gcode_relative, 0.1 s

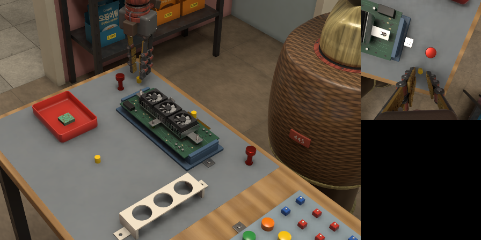R 328 -463 47, 0 0 -100, 26 -97 1, 26. Camera 1139 458 885, -56 -52 -64, -70 71 3

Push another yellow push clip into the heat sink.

G91 G1 X-0.4 Y1.2 Z-8.3
